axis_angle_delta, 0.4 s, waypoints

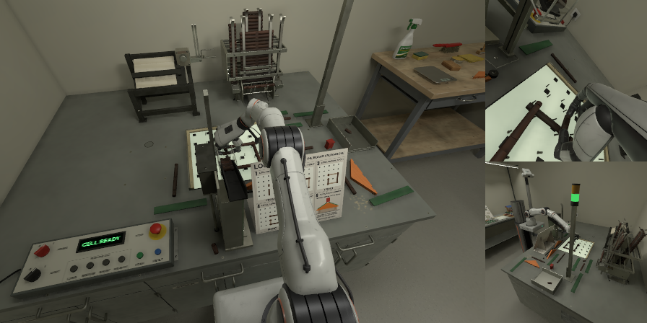R 816 53 842, 21 0 -98, 0 100 0, 18, tips 24 40 154, 24 94 156, 9 64 89, -14 61 80, -31 60 72. Base. Head -12 47. Camera 21 140 1641, 67 -14 -73, -21 -98 0

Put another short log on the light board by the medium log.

position: -0.2 -0.2 -0.6; gripper: 0.3; thumb: 0.0 0.5 -0.1; index: 0.1 -0.6 -0.2; middle: 0.0 0.0 0.0; ring: 0.0 0.0 -0.1; little: 0.1 0.0 0.0
base: 0.0 0.0 0.0
head: 0.1 -0.1
